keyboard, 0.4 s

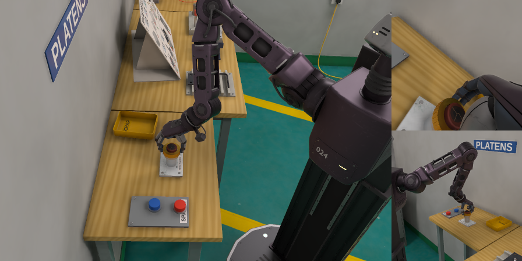R -25 828 762, 0 100 0, -99 0 12, 49, tips 13 9 104, 20 70 105, 5 70 106, -8 36 47, -18 35 43. Base. Camera 1758, 4 70 71, 100 -6 0

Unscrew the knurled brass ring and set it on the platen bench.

> f3 w1 e1 x13 thumb 1 -17 3 index 1 9 2 middle 0 11 2
